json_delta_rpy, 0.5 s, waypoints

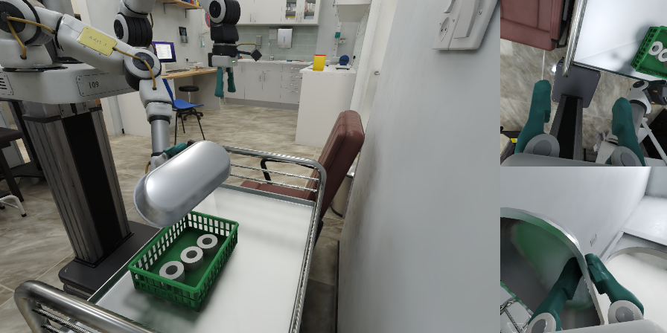R 524 -261 945, 61 -38 70, -73 7 68, 2. L 480 38 1018, 0 0 -100, 0 -100 0, 72. Camera 782 -628 1129, -28 85 -44, 94 33 3

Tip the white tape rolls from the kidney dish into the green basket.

{"right": {"position": {"x": -2.7, "y": 0.7, "z": 9.2}, "rotation": {"roll": -2.4, "pitch": -2.4, "yaw": 0.1}, "grip": 0.00}, "left": {"position": {"x": -0.5, "y": 0.2, "z": 0.2}}}
